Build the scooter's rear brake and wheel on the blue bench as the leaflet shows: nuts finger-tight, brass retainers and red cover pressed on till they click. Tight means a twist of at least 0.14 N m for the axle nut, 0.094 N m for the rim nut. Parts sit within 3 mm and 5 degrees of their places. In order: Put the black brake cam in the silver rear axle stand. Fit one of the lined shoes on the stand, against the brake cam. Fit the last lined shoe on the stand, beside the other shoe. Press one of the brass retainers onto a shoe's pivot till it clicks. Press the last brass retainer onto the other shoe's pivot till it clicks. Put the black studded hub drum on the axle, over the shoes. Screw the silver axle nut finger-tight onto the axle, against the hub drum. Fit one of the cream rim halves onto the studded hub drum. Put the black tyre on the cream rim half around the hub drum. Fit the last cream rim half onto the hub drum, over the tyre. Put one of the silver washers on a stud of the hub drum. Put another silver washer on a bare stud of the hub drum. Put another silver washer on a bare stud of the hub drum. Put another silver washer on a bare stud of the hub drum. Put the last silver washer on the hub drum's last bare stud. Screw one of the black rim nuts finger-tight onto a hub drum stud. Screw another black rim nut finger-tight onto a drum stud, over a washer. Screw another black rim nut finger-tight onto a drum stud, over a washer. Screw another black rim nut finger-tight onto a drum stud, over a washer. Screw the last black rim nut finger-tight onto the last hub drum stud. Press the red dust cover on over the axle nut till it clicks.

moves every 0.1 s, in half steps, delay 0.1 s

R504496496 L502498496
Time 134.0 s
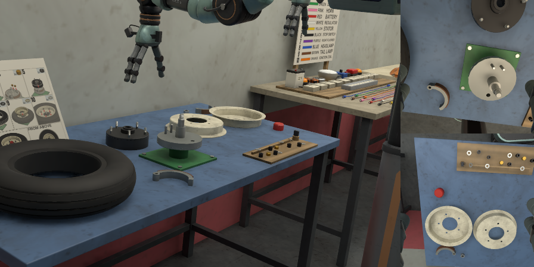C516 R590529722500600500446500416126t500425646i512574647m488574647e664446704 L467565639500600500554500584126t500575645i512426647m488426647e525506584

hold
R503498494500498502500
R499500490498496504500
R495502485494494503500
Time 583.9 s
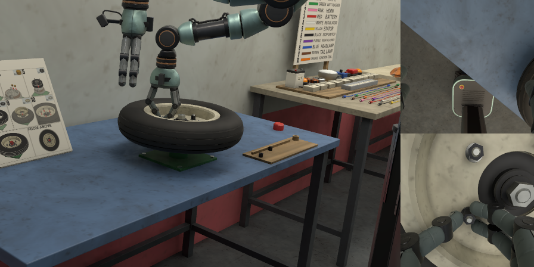C516 R481595641500600500597500477005t500488644i512510645m488511646e556509638 L466550553500600500500500600126t500575645i512426647m488426647e544492537

Rt500511496m500491497
Ri500494498
hold
Rt500511495
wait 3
R504496500500546500500
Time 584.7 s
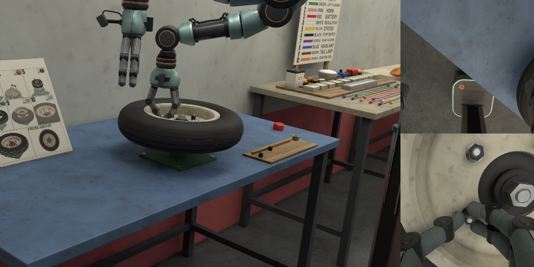C516 R481595641500600500597500476003t500489645i512508645m488510646e557509638 L466550553500600500500500600126t500575645i512426647m488426647e544492537

R506496501500594500500
R506496501500616500500
R506496501500618500500i500494497
R506496501500618500500
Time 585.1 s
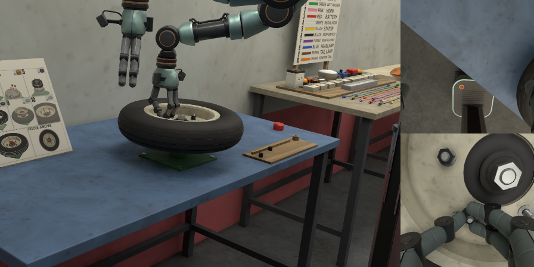C516 R481595641500600499565500424001t500490644i512507645m488509646e557509639 L466550553500600500500500600126t500575645i512426647m488426647e544492538

R508496501500620500500
R506496501500618500500
R506496499500620498500
R506496499500618498500
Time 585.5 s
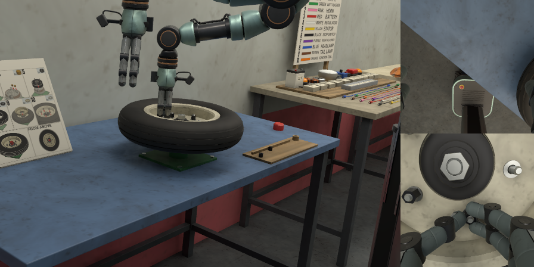C516 R482595641500600499486499401001t500490644i512507645m488509646e558510639 L466550553500600500500500600126t500575645i512426647m488426647e544492537

R506496499500620500500
R506496499502618500500
R506496497502616500500
R504496496500616500500t500508497i500495498
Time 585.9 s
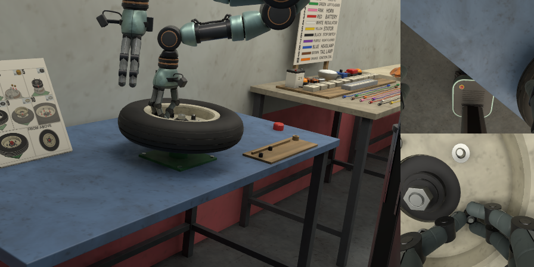C516 R483595641500600500416500445000t500491644i512507645m488509646e559510638 L466550553500600500500500600126t500575645i512426647m488426647e544492537

R504496496500618500500
R502496496500618500500
R502496498500618500500m500494498
R502496498500618500500t500506497i500496499m500495498
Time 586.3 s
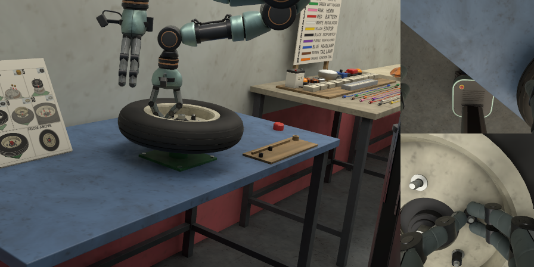C516 R483595640500600500403500526000t500491644i512508645m488509646e559510638 L466550553500600500500500600126t500575645i512426647m488426647e544492537

R502496498500618500500i500497499
R502496498500620500500t500505498
R502496500500620500500i500499499
R502496500500618500500t500505498m500494498
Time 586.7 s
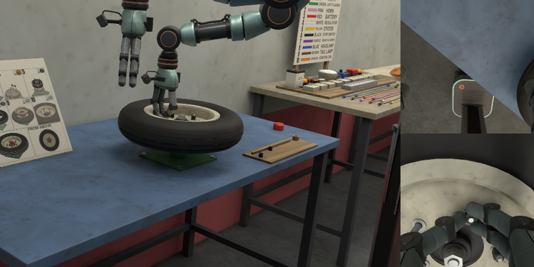C516 R482595639500600500455500589001t500490644i512506645m488511646e558510638 L466550553500600500500500600126t500575645i512426647m488426647e544492537

R502498502500618500500t500505498i500502501
R504500502500620500500i500506503m500491497
R504500502500618498500i500503502m500493498
R504500502500618498500t500503499m500495499
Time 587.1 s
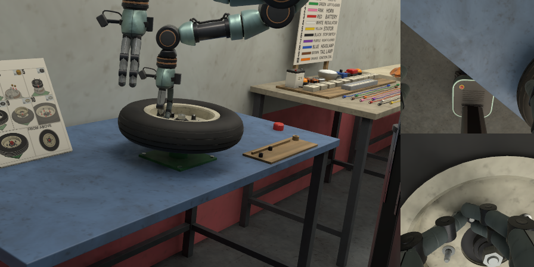C516 R481594639499600500536501593000t500491644i512501642m488511647e557509638 L466550553500600500500500600126t500575645i512426647m488426647e544492537

R506502503500620498500t500502499i500506503
R508502503500618500500m500495498
R508502503500588500500t500501500i500503502m500498499
R508502499500540498500t500500499i500501500m500502500
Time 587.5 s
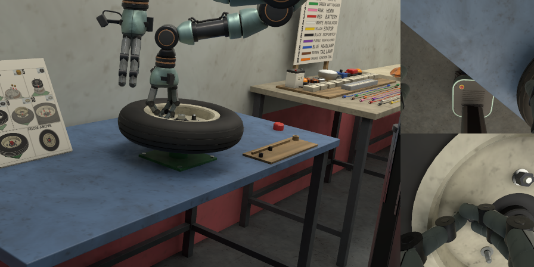C516 R480594640499600500593501537000t500491644i512500642m488510647e557509638 L466550553500600500500500600126t500575645i512426647m488426647e544492538

Rt500499500i500502500m500503500
Rt500498499i500504500m500504500
R508500497500500500500t500498500i500504501
hold
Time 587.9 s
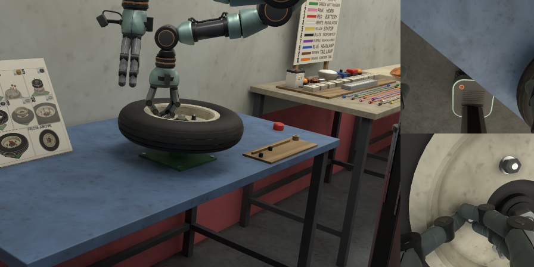C516 R481594640500600500596500527001t500489644i512500641m488514647e556508638 L466550553500600500500500600126t500575645i512426647m488426647e544492538

Ri500506502m500501500
Ri500507503
Ri500508503m500499500
Ri500508504
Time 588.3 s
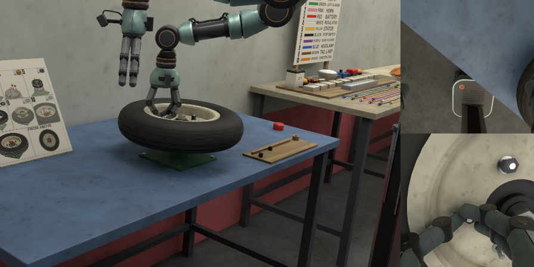C516 R481594640500600500596500527003t500488644i512501641m488515647e557509638 L466550553500600500500500600126t500575645i512426647m488426647e544492538

R506500499500496500500t500499500i500510504m500501500
R506494497500466500500i500510504
R507488495498426500500i500510504
R504482496498402500500i500501500
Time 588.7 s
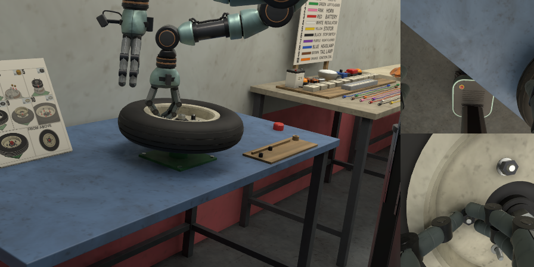C516 R481594640500600500591500542009t500486645i512510644m488516647e557509638 L466550553500600500500500600126t500575645i512426647m488426647e544492537

R504484498500396500500i500497499
R510490499500396502500t500499501i500499500
R516496500500394502500t500498501i500502501m500499500
R516502504500396500500t500498501i500504502
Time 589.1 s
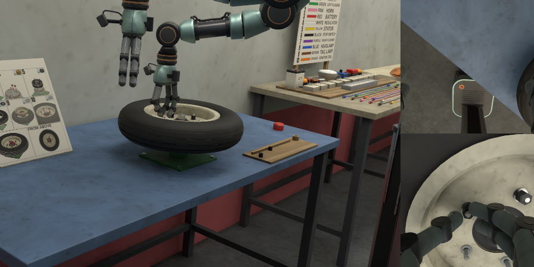C516 R482592640500600500538500592010t500486645i512510644m488516647e560512638 L466550553500600500500500600126t500575645i512426647m488426647e544492537

R508504505500400500500i500504502
R502508504500428500500t500499500
R502510500500468500500t500499500
R502508498i500501500
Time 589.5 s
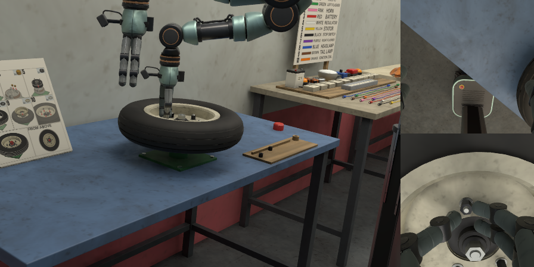C516 R483593641500600500481500598013t500485645i512514646m488515647e560511639 L466550553500600500500500600126t500575645i512426647m488426647e544492537

hold
hold
hold
hold
R502498498500500502500t500504500i500496500m500495500
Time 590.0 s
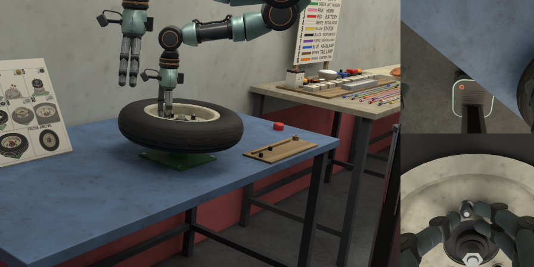C516 R483594641500600500480500598014t500484645i512515646m488515647e559511638 L466550553500600500500500600126t500575645i512426647m488426647e544492537

Rt500505500m500494500
R502498498i500495500
Rt500499500i500501500m500494500
Rt500499500m500494500
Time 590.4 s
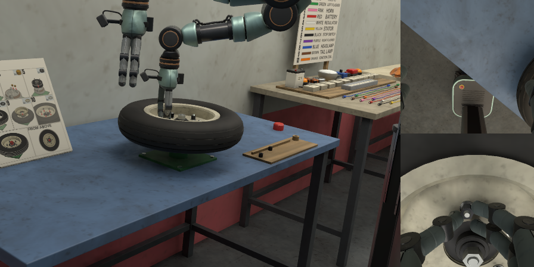C516 R483595640500600500480500598007t500487646i512513647m488509647e560511638 L466550553500600500500500600126t500575645i512426647m488426647e544492537

Rt500505498i500496498m500497498
Rt500515494i500488496m500491495
Rt500523488i500481492m500486491
R502496498t500524487i500479491m500485492
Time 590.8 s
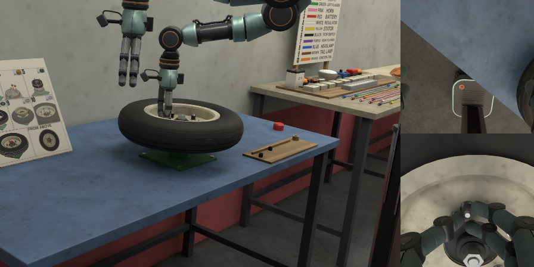C516 R483595640500600499480500598000t500490645i512512646m488500643e560511638 L466550553500600500500500600126t500575645i512426647m488426647e544492537

R502496498i500479490
R502496498502502500500t500521488i500478490m500493496
R502496498500510500500
R502496498500522500500
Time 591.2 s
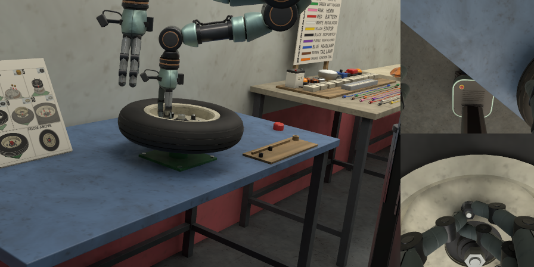C516 R483595640500600500483500599000t500491644i512512647m488497641e560511638 L466550553500600500500500600126t500575645i512426647m488426647e544492537

R502496498500528500500
R502496498500526500500
R502496498500518500500
hold
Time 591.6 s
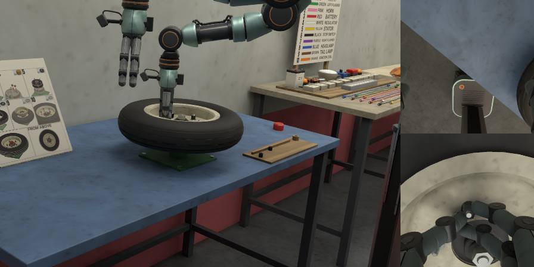C516 R483595640500600500500500600000t500491644i512512647m488497641e560511638 L466550553500600500500500600126t500575645i512426647m488426647e544492537

hold
R502496498500512500500
R500496498500524500500
R500496498500530500500
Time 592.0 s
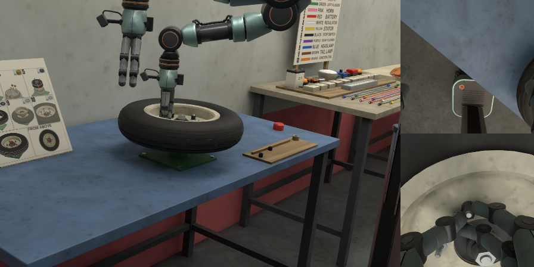C516 R483595640500600500508500600000t500491644i512512647m488497641e559511638 L466550553500600500500500600126t500575645i512426647m488426647e544492537

R500496498500530502500
R500496498500532502500
R500496498500530500500
R500496498498520500500
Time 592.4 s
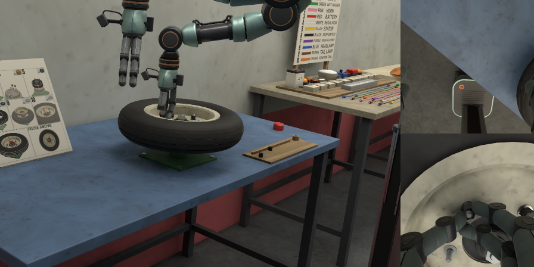C516 R483595639500600501529500596000t500491644i512512647m488497641e559511637 L466550553500600500500500600126t500575645i512426647m488426647e544492537

Rt500520489i500477489
hold
R502496500500500500500
Rt500515492i500482492m500495497
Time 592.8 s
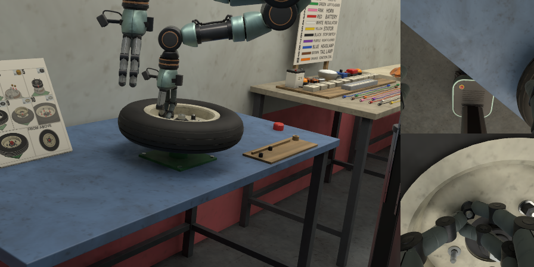C516 R483595639500600500532500595000t500491644i512512647m488497641e559511637 L466550553500600500500500600126t500575645i512426647m488426647e544492537

Rt500505498i500494498m500498499
R502496498500502500500t500499500i500501500m500501500
Rt500498500i500502500m500502500
Rt500497500i500503500m500503500
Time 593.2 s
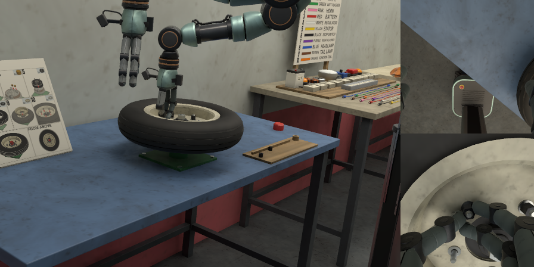C516 R483595639500600500533500594001t500489645i512515647m488498642e559511637 L466550553500600500500500600126t500575645i512426647m488426647e544492537

Rt500497499i500503499m500504500
hold
Rt500499500i500502500
Ri500500501m500506501
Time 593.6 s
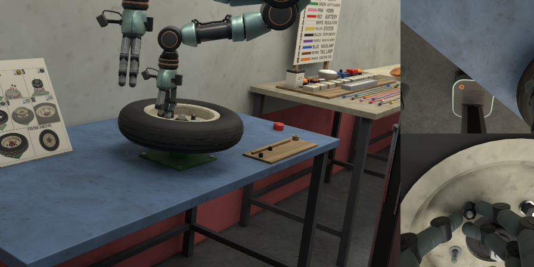C516 R483595639500600500533500594006t500486644i512517646m488502642e559511637 L466550553500600500500500600126t500575645i512426647m488426647e544492537

Rt500498501i500499500m500509503
Ri500498500m500510504
R502496500t500497501m500509504
R502492500
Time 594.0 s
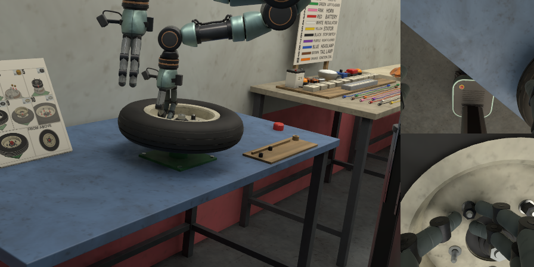C516 R483595639500600500533500594012t500485645i512516647m488511645e559511637 L466550553500600500500500600126t500575645i512426647m488426647e544492537

R504480500m500504501
R506464499
R524458504500484500500
R555462511500458500500
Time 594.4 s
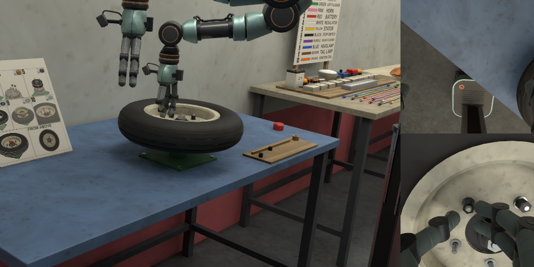C516 R484589639500600500530500596015t500483645i512516647m488515646e563513638 L466550553500600500500500600126t500575645i512426647m488426647e544492537

R582470520500436500500
R602476524500422500500m500501500
R614482529500414500500
R620486528500410498500
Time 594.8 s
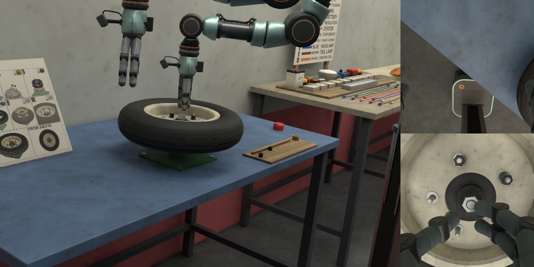C516 R503584644499600500479500598015t500483645i512516647m488516646e584523643 L466550553500600500500500600126t500575645i512426647m488426647e544492537

R616488529500410498500
R614492527500410498500
R616494527500410498500
R620496528500410498500
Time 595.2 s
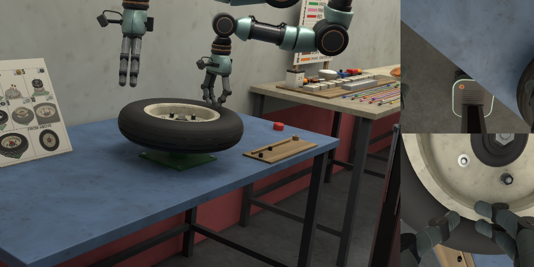C516 R527582650500600500424500565016t500483645i512516647m488516646e607525652 L466550553500600500500500600126t500575645i512426647m488426647e544491537

R616500527500410500500
R608518526500410500500
R596540523500412500500
R582568520500410498500
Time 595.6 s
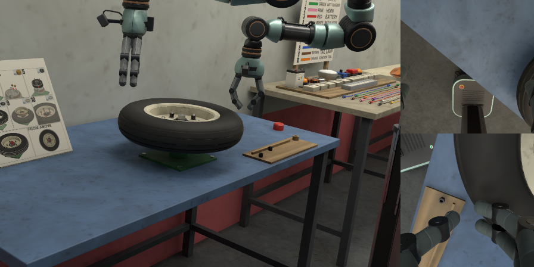C516 R549586656499600500400499507016t500483645i512516647m488516646e628519664 L466550553500600500500500600126t500575645i512426647m488426647e544491537

R563590514500410498500
R549604509500410500500
R539604508500414500500
R530586505502428500500
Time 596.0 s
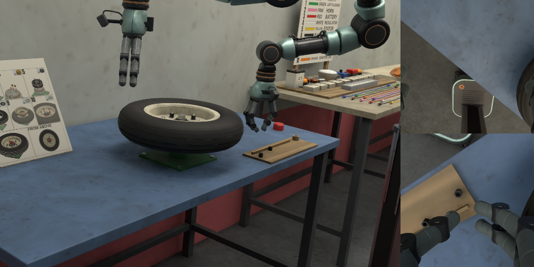C516 R560606659500600500416500446016t500483645i512516647m488516646e634518660 L466550553500600500500500600126t500575645i512426647m488426647e544491537

R522562504502448502500
R514532501500472502500
R506510499500490500500
hold
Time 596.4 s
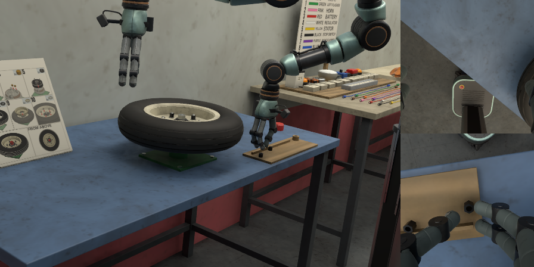C516 R562615659500600500431500427016t500483645i512516647m488516646e633519658 L466550553500600500500500600126t500575645i512426647m488426647e544491537

hold
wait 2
R502498500
R502500500
hold
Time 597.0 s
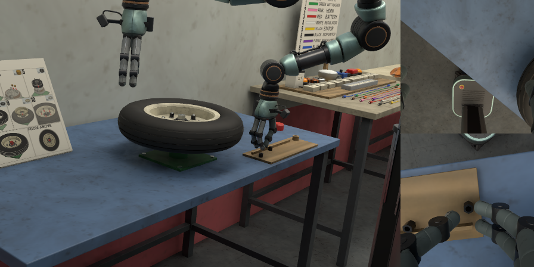C516 R562615659500600500431500428016t500483645i512516647m488516646e633520658 L466550553500600500500500600126t500575645i512426647m488426647e544491537

R500498498
hold
hold
R500512500
R500526500500502502500
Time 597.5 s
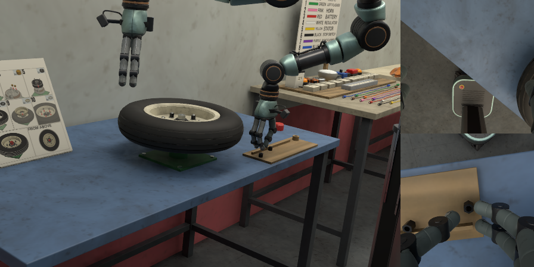C516 R562616659500600500431500428016t500483645i512516647m488516646e632520657 L466550553500600500500500600126t500575645i512426647m488426647e544491537

R500530500
R502526498500500500500
R502516498
R502508500
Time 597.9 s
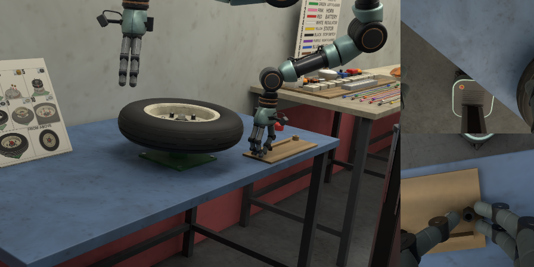C516 R562622659500600500431500428016t500483645i512516647m488516646e630521656 L466550553500600500500500600126t500575645i512426647m488426647e544491537

hold
Rt500504500i500496500m500497500
Rt500505500i500495500m500496500
R500498498500502500500t500505500i500495500m500496500
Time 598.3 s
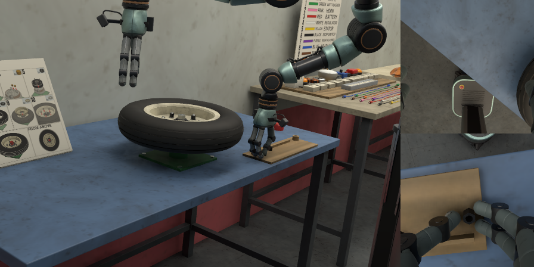C516 R562622659500600500431500428011t500486646i512513647m488514646e630521656 L466550553500600500500500600126t500575645i512426647m488426647e544491537

Rt500505500i500495500m500496500
Rt500505500i500495500m500496500
Rt500505500i500494500m500496500
Rt500500499i500500499m500495500
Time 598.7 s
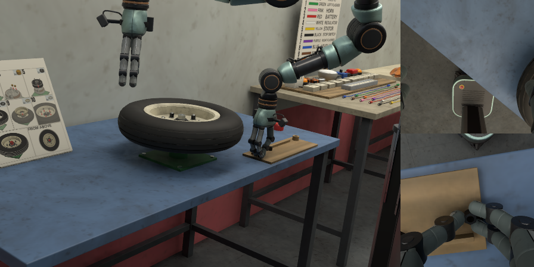C516 R562622659500600500430500429004t500489646i512509647m488511647e630521656 L466550553500600500500500600126t500575645i512426647m488426647e544491537

Rt500499499i500500499m500495500
Rt500504498i500496498m500498499
Rt500509497i500493498m500497498
Rt500513495i500491497m500495497
